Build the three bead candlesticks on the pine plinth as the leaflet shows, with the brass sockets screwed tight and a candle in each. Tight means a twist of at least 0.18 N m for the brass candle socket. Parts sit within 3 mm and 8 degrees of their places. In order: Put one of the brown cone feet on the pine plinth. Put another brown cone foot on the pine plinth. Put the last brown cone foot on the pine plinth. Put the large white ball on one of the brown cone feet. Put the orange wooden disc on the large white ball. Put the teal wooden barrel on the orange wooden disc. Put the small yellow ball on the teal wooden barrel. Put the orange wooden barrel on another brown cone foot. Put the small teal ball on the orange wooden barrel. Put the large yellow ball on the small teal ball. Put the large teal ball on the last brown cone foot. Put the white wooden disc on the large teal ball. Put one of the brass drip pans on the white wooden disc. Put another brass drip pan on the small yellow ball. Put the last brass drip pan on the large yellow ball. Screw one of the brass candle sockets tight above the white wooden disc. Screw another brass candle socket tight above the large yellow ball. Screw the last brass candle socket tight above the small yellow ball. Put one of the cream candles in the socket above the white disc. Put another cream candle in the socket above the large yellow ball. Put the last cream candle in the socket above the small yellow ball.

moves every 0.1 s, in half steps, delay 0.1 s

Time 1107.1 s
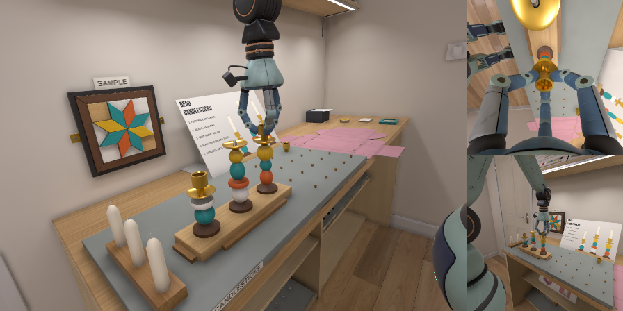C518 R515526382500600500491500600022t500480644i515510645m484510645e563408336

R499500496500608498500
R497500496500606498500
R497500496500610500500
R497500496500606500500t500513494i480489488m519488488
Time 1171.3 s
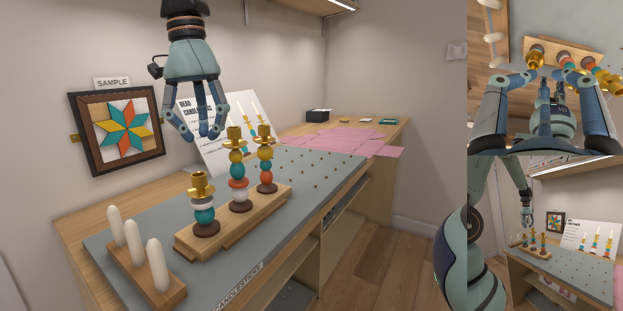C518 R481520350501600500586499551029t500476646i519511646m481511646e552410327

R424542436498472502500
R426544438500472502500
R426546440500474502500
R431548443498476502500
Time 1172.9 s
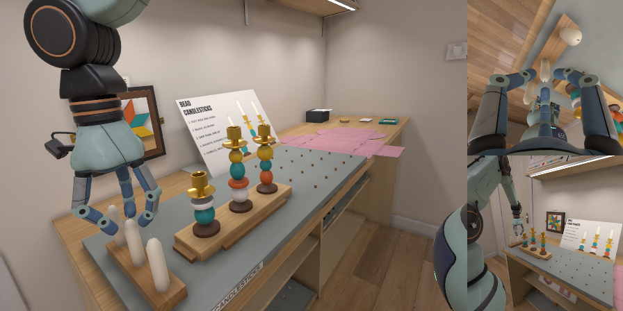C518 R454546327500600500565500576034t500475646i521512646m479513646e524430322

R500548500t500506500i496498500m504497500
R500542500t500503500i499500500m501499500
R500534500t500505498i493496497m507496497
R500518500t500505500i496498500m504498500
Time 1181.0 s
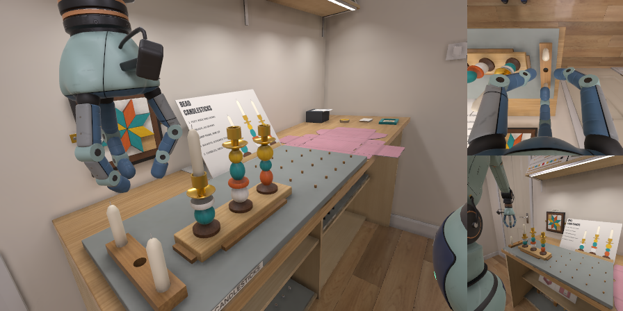C518 R467524314500600500404500471034t500475647i521513646m479512647e540415316

R502562498
R502532500
R500510500
hold
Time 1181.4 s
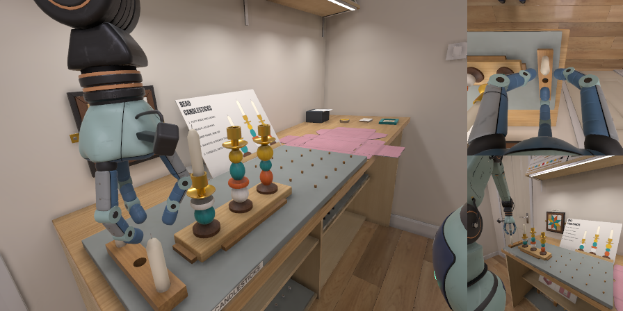C518 R468538313500600500404500471034t500475647i521513646m479512647e534419316

R500500500
R500502500
R500514500
R500530500
R500542500
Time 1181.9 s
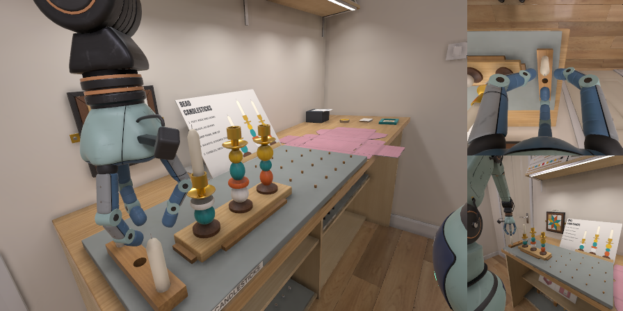C518 R468539313500600500404500471034t500475647i521513646m479512647e533420316

R498546500
R500548500
R500548500t500505500i496497500m505498500
R500544500t500511500i491494500
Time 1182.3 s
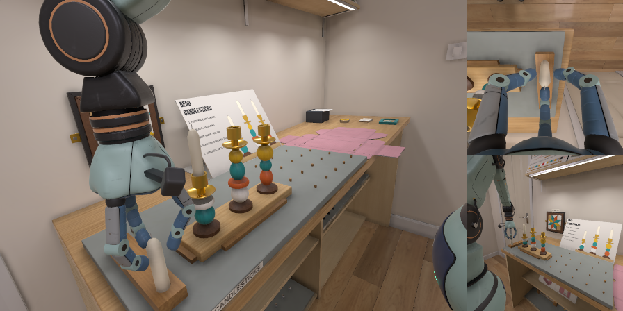C518 R468549314500600500404500471034t500475647i521513646m479512647e528425316

R500536500t500508500m505497500
R500520500t500505500i496497500m505497500
Rt500502500i497498500m505497500
Rt500505498i495497497m505497497
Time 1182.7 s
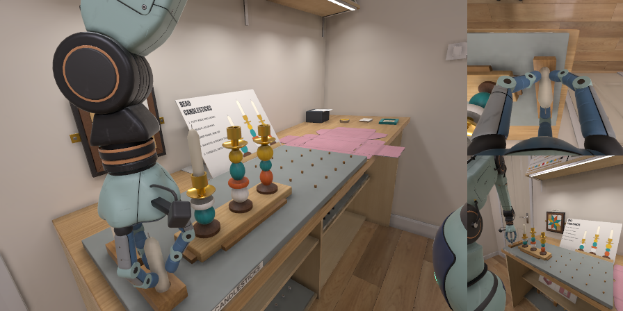C518 R468557313500600500404500471018t500484647i514508647m484509647e524428317

Rt500509496i489494494m509494494
R500500500t500510495i487493493m511493493
Rt500510495i488494493m512493493
Rt500511495i487493493m513493493
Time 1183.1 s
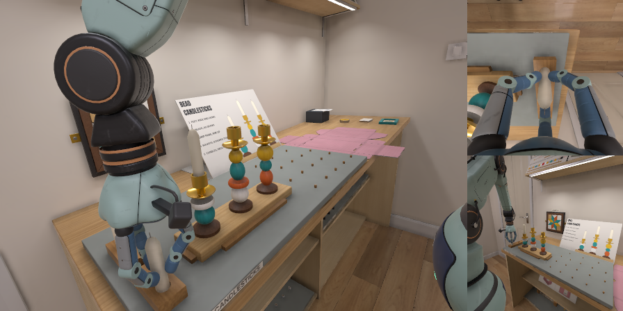C518 R468557313500600500404500471015t500485646i513507646m485508646e524428317

Ri487493492
R500494500m514492492
R500488500t500511494i486492492
R500484500
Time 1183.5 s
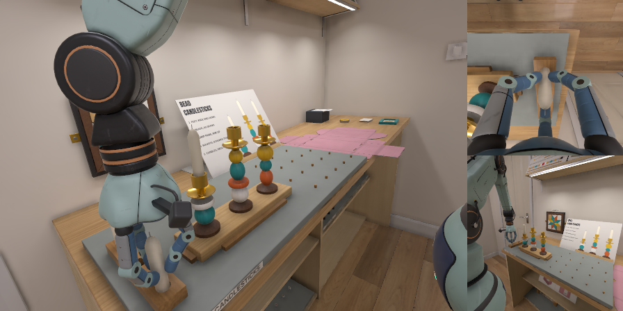C518 R468556313500600500404500471015t500486646i512507646m485509646e525428317

R500482500
R500488500m515491491
hold
hold
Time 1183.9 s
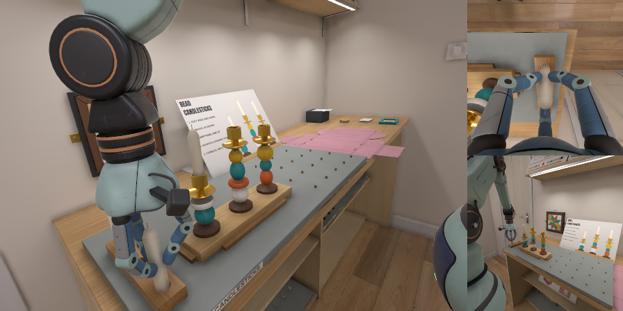C518 R468553314500600500404500471014t500486646i512507646m486509646e526426317

R502474502
R511446506
R534434517
R557434531
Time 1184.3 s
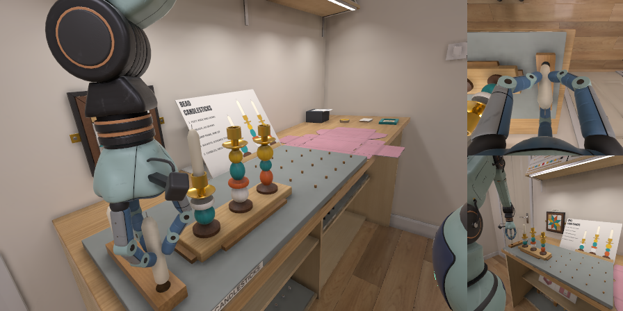C518 R469547314500600500404500471014t500486646i513507646m486509646e530423317

R574440542
R581450545
R581456547
R582456551
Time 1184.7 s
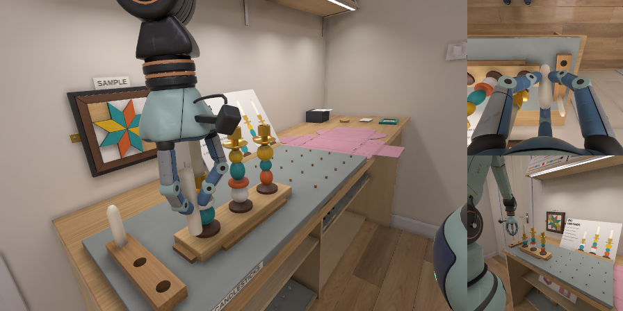C518 R483535322499600499404499471014t500486646i513507646m486509646e546412320

R577458558
R572456565
R564456573
R553458579
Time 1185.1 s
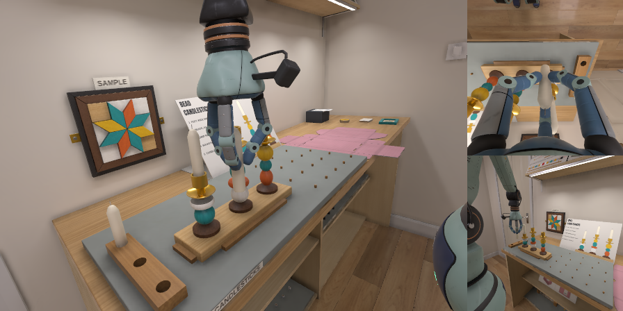C518 R500525335499600499404499471014t500486646i513507646m486509646e564404321

R542458587
R533458589
R526458595
R518460598
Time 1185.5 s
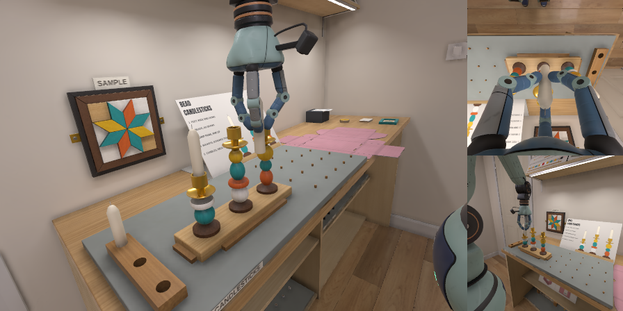C518 R510516353500600499404499471014t500486646i513507646m486509646e573402322

R514464599
R513470595
R512484577
R509498553502500500500
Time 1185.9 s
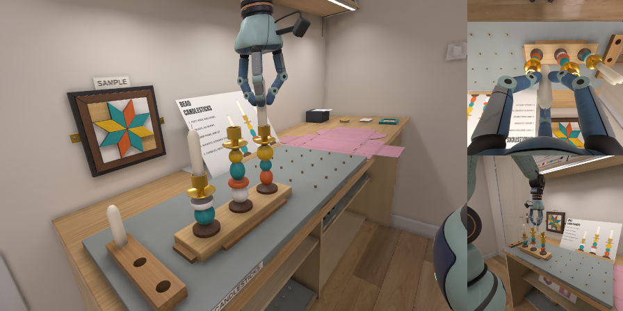C518 R514508374500600499404500471014t500486646i513507646m486509646e572403326

R504502530
R500502510
Rt500512494m514491492
R500500500
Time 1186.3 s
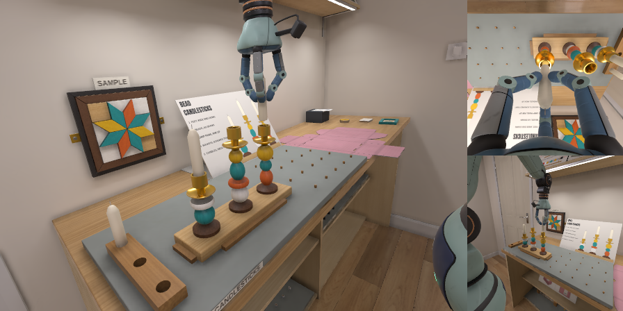C518 R515507382500600500404500471014t500486646i513507646m486509646e570404329

R500502500
R500510500
R502518500
R502522500
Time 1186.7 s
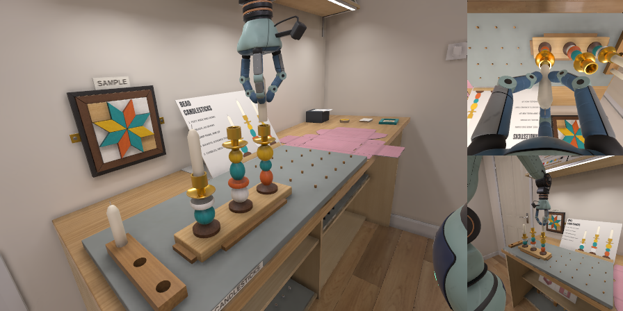C518 R515508382500600500404500471014t500486646i512507646m486508646e570404329

R500524500
R500524500
R500522500
R500514500
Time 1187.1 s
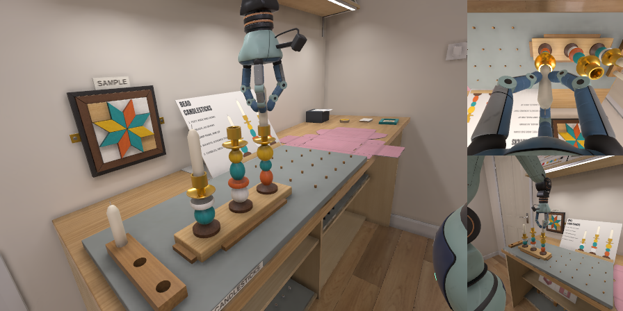C518 R515514382500600500404500471014t500486646i512507646m486508646e568405331

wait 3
Rt500506497i493495496m507495496
Rt500501500i499500500m501500500
Rt500498500i502501500m498501500
Rt500496500i503502500m497502500
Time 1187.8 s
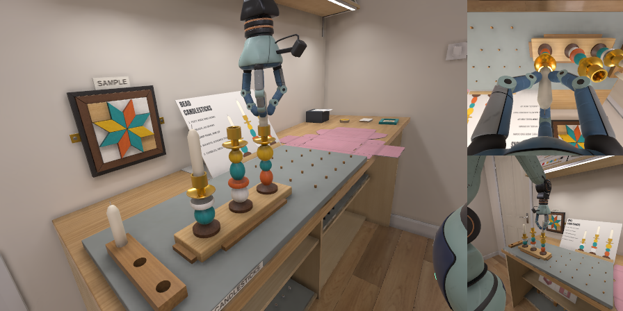C518 R515515382500600500404500471016t500485646i513508646m485509646e567405331

Rt500490500i508505500m492504500
Rt500490500i509505500m492504500
Rt500493500i507504500m495502500
Ri503502500m499501500
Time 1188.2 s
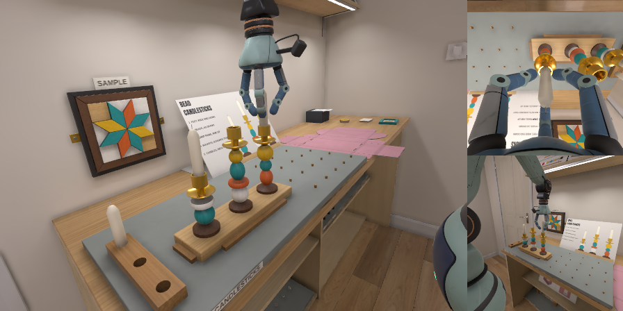C518 R515515382500600500404500471034t500475646i521512646m478513646e568405331

R500486500
R500462500
R500434498t500501500i498499500m502499500
R498412498t500506498i493496497m507496497
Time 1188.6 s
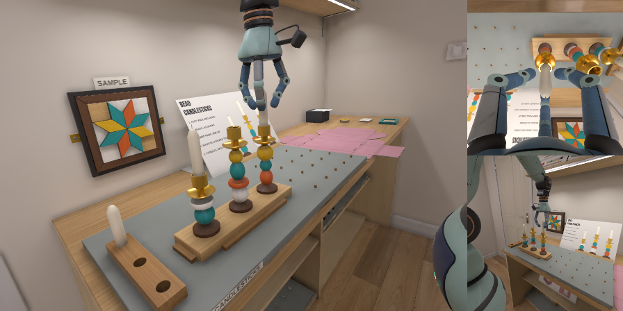C518 R515510381500600500404500471036t500474646i522513646m478513646e569404330

R494396499t500502499i497498499m503498499
R488392500t500506498i492496497m508495497
R478392500t500497502i504502502m497502502
R463398499i504502502m496502502
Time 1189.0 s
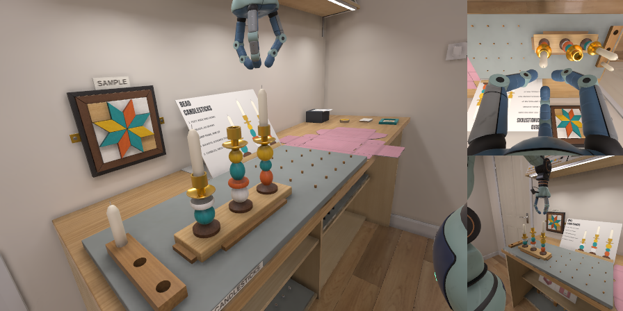C518 R513487381500600500404500471024t500479645i516510644m484510644e574402324

R442420498
R415450495
R401490494
R396526493
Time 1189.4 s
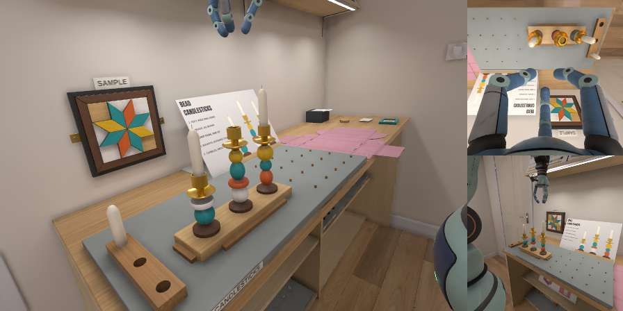C518 R499472380500600500404500471033t500475647i521512646m479512646e570403327

R400550488
R402558479
R408562470
R412562461
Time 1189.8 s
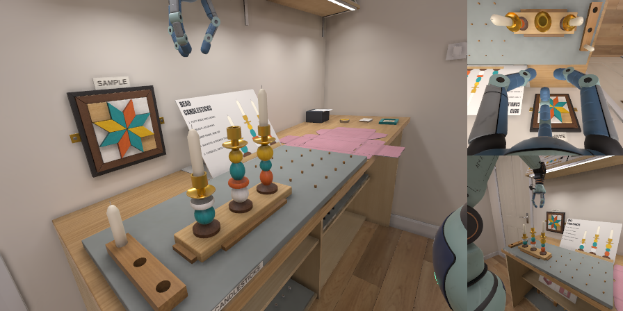C518 R478482376501600500404501471034t500475647i521512646m479512646e554411333

R417562452
R421562443
R429560435
R437558429
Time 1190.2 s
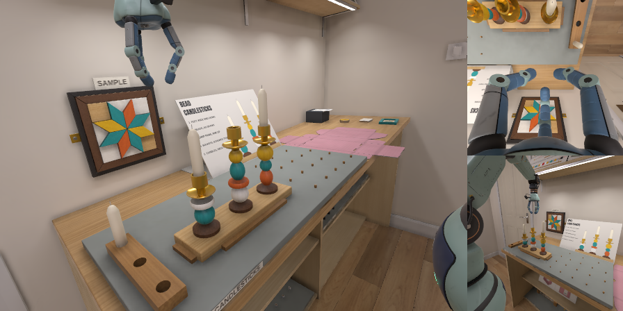C518 R460495365501600500404501471034t500475647i521512646m479512646e541418333

R442562426
R447568429
R452576434
R460586443
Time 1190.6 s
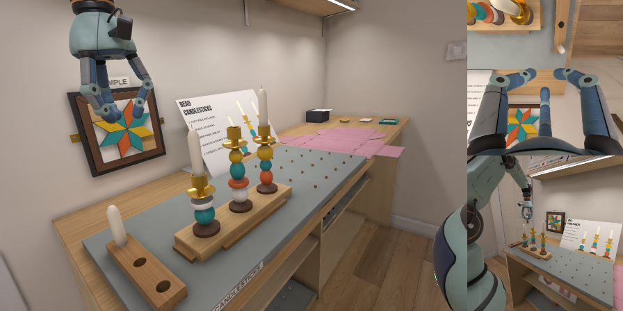C518 R448509349501600500404501471034t500475647i521512646m479512646e531425329

R468594453
R477600466
R486594480
R492576491
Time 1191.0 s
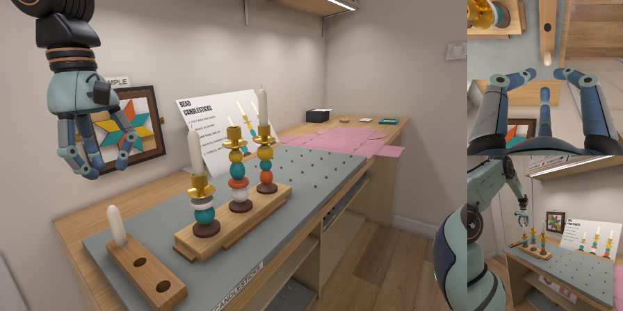C518 R441530340501600500404500471034t500475647i521512646m479512646e522434327

R497546496
R500520498
hold
hold
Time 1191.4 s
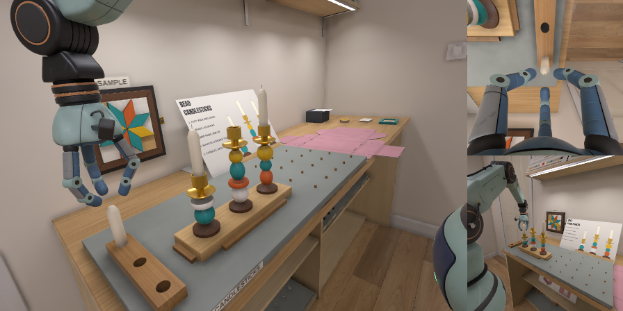C518 R441538339500600500404500471034t500475647i521512646m479512646e518438327

hold
R500516500
R500532500
R500544500
R500548500
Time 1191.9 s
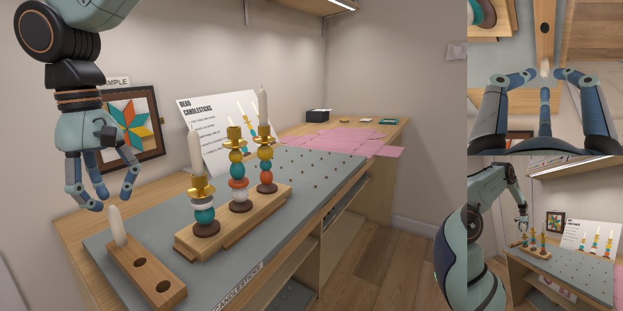C518 R441542339500600500404500471034t500475647i521512646m479512646e517440327

R500548500
R500548500t500507500i495498500m505497500
R500544502t500503500i499500500m501499500
R500532502t500506497i493496497m507496497
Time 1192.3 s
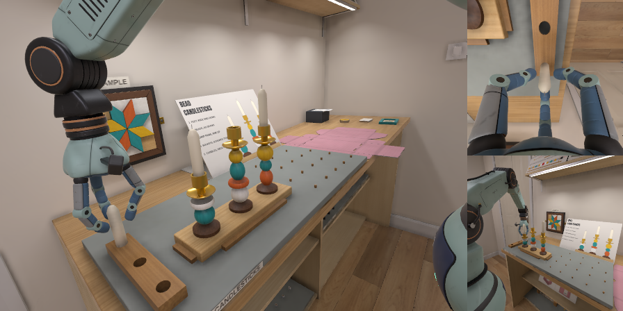C518 R441552339500600500404500471032t500476647i521512646m479512647e514445328

R500518500t500506500i496498500m504498500
Rt500504500
hold
Rt500503500i497498500m503498500
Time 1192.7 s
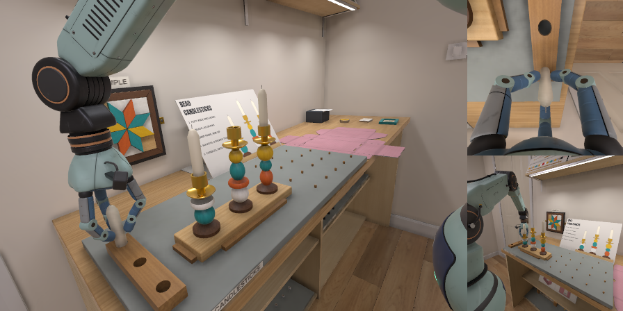C518 R440557339500600500404500471020t500483646i516509646m484509646e513447328

Rt500502499i498498499m503498499
Rt500507497i492495496m509495496
Rt500511494i486492492m514492492
Rt500512494i485492491m515491491
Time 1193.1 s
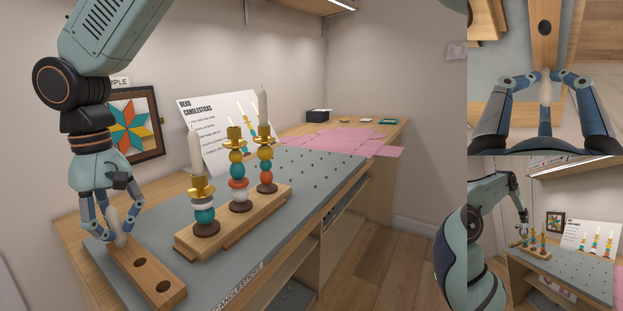C518 R440557339500600500404500471017t500484646i515508646m486508646e513447328

R500494500
R500488500
R500482500m514492492
R500482500
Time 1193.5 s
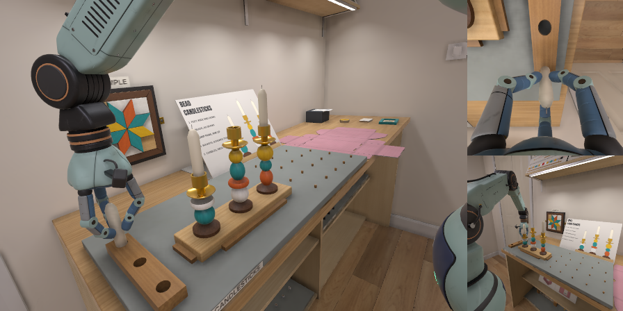C518 R440555339500600500404500471014t500486646i514508645m487507646e513446328

R500488500
hold
hold
hold
R502474500
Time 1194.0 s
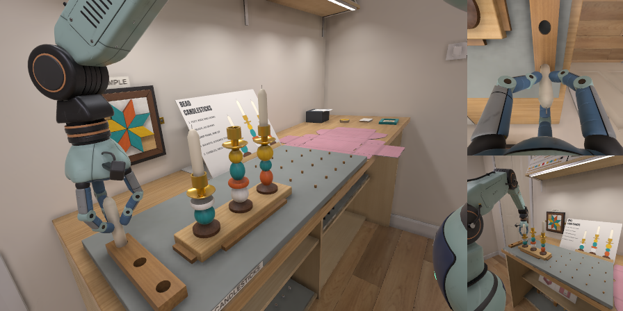C518 R440553339500600500404500471014t500486646i514508645m487507646e514445328

R502446500
R507422503
R516410507
R527406511
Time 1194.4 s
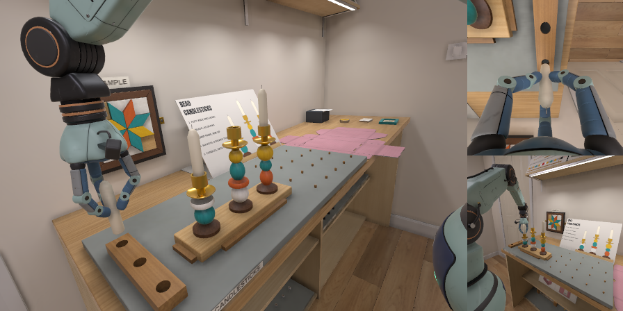C518 R441543340500600500404500471014t500486646i514508645m487507646e517439327

R538408515
R551416522
R565424528m516494491
R573436528
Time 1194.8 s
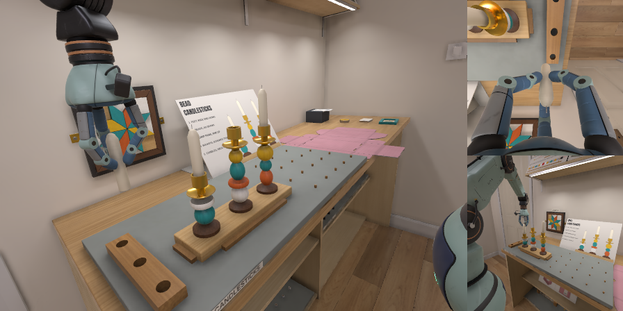C518 R449523343499600500404499471014t500486645i514508645m486506646e528427327

R578446531
R585456536
R589464537
R591468536
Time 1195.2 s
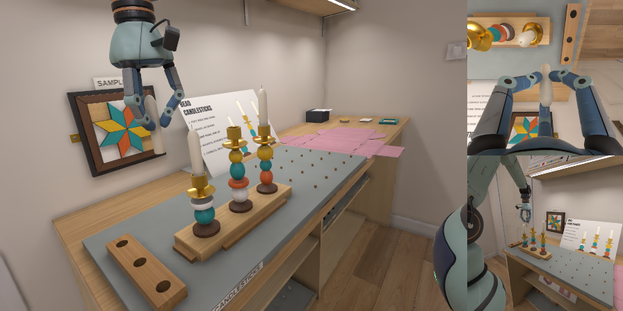C518 R467511350499600500404499471014t500486645i514508645m486507646e544415328

R592470538i485494492m516495491
R591474536
R584480534
R567492527
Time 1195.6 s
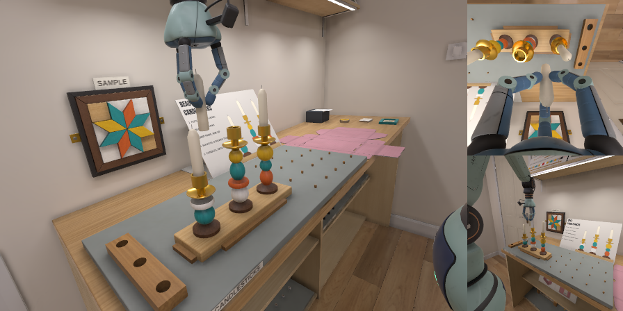C518 R486504358499600500404499471014t500487645i514508645m486507646e560407327

R547502521
R525504511
hold
Rt500509496m517495491
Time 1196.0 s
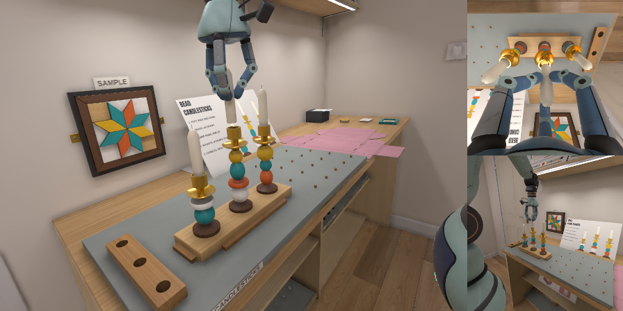C518 R498503363499600500404499471014t500487645i514508645m486507646e567404325

hold
R500502500
R502510502
R503518504
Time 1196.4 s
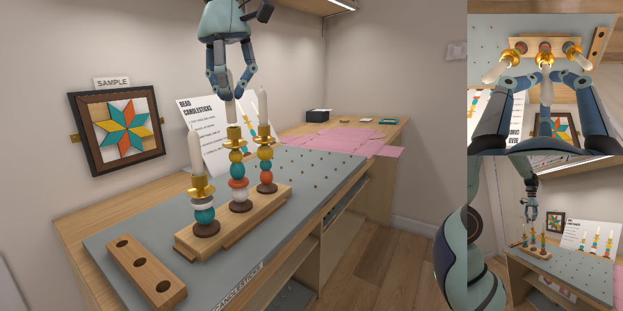C518 R498504363500600500404500471014t500487645i514508645m486508646e567404325

R502522502
R500522500
R500522500
R500522500i484494492m517495491
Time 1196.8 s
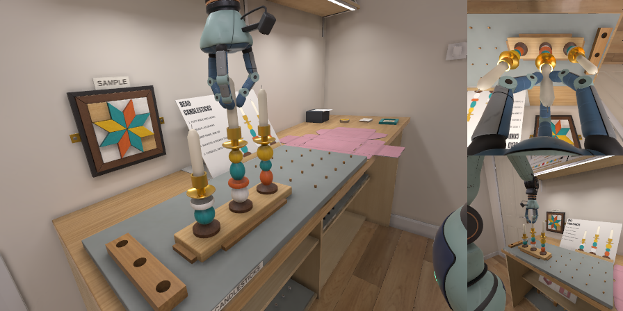C518 R498508363500600500404500471014t500487645i514508645m486508646e565405326

hold
R500504500
hold
hold
